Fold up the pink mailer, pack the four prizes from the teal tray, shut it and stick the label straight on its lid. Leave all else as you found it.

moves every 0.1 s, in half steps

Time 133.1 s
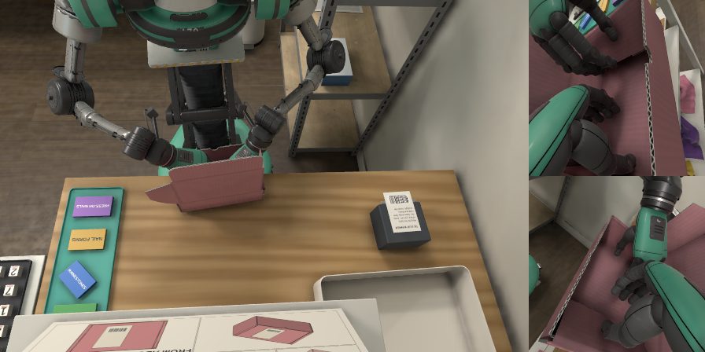C564 R462714353499600498599501511038t515521624i521574625m504574625r488575622l472576609e376690395 L491725355507599489579501562063t514492624i520414625m504414625r488414621l472412610e555691441

R494496496498496532500
R493494495498496537500 Lt501501501i501500501
R492494493496498538500t500496501 Lt501500501
R493496495496498538500t499495501 Li502499500
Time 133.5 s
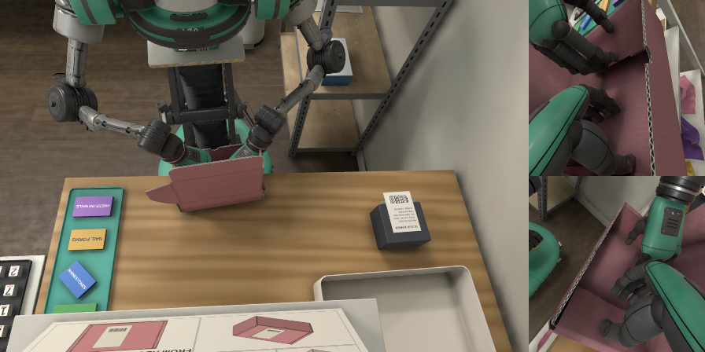C564 R459712352473596495595527513037t516522624i521574625m504574625r488575622l472576609e382686386 L490725355507599488579502562062t514492624i520415626m504414625r488414621l472412610e555691441

R493496495496498538500
R496496495496498538500t499494501e527462454
R496498495495500531500t499493500i500503500m500505500r500504500l500504500e513454454 Lt501500500
R493498495t500492499i500509499m500510500r500510500l500510500
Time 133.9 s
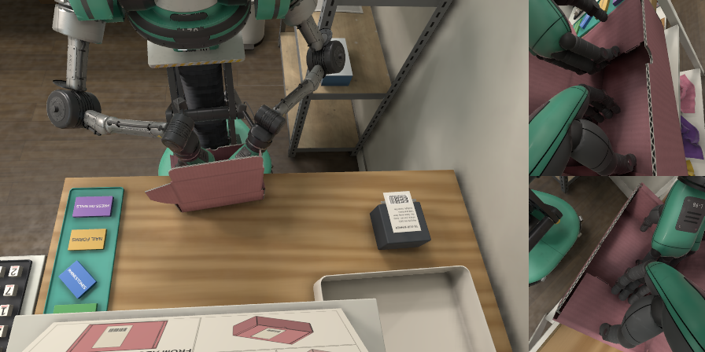C564 R457711352449585492584552513045t515516625i521576626m504575625r488575622l472577609e387679377 L491725355507599489579501562063t515492625i521415625m504414625r488414621l472412610e555691440

R491498495500500500500t500489499i500516499m500514500r500514500l500514499e484484490
R492498497502500495500i500516499m500511500e475486494
R492498497503500492500t500495500i500507500m500509500e477490498
R494500496503500492500i500499500m500506500
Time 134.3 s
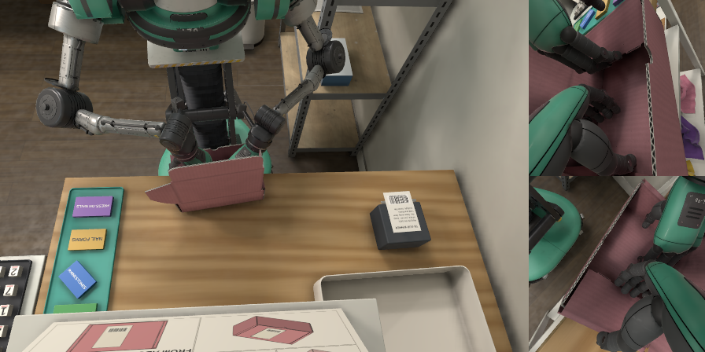C564 R455710351450586492586550513070t515505624i521593625m504588625r488589622l472591608e383676375 L490725355507599489579501562063t515492624i521415625m504414625r488414621l472412610e555691441

R491500495501500493500i500496501
R491500495502500490500
R491500495502500490500
R491500495502500490500m499500501 Li502499501
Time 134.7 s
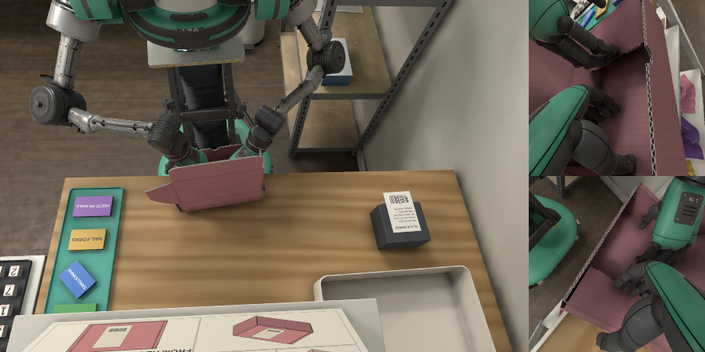C564 R454710351457590493589544513071t515505624i521589626m504592625r488589622l472591608e379676377 L491725355507599489579501562063t515492624i521415625m504414625r488414621l472412610e555691440

R491504495502500486500m499499501
R489512496505500478500m499497501
R488516497506500471500m500497500
R487520495507500468500
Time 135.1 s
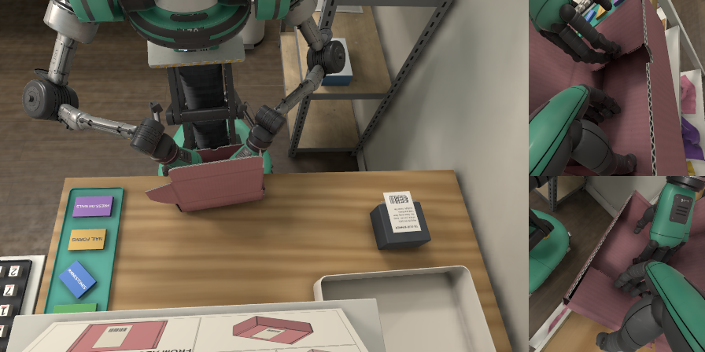C564 R452712351472596495595529514070t515505624i521589626m503591626r488589622l472591608e371678383 L491725355507599488579502562063t515492624i521415626m504414625r488414621l472412610e555691441

R488520494505500469500m501497500 Li501498500
R488520494505500473500m501497500
R488520494504500476500m500497500
R488522494503500479500m500496500
